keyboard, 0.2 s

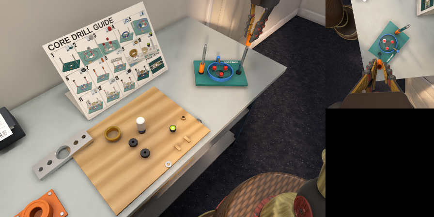R 327 488 740, 0 100 1, -63 0 78, 18. Camera 700, -1 78 62, 100 1 0

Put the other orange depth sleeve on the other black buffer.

> f11 x9
